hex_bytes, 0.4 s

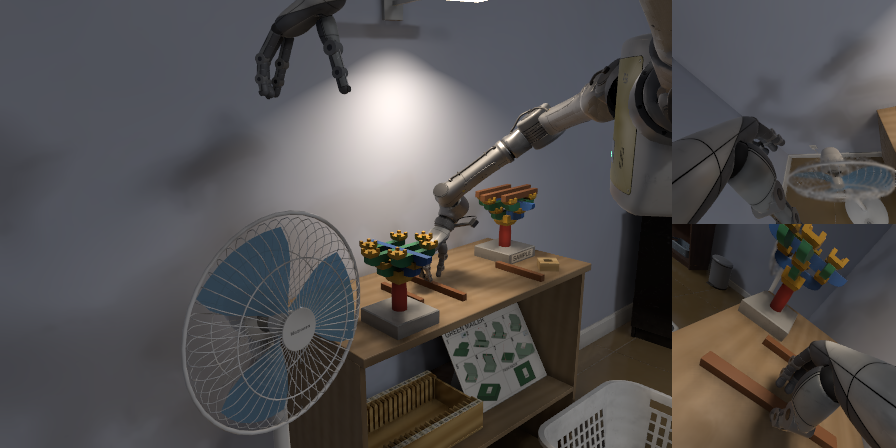R 276 582 1527, 0 100 0, -82 1 -57, 29, tips 15 28 134, 25 74 136, 7 73 135, -11 44 71. L -43 -1 827, 0 100 0, 94 0 -35, 104, tips 9 10 133, 25 -112 135, 6 -113 135, -11 -113 131. Base. Camera 629, -1 26 97, 100 5 0

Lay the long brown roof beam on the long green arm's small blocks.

7FC80C8497E47FF7E4B95800800800800800800800800800800800800800800800800800800000800800800800800800800800800800800800800800800
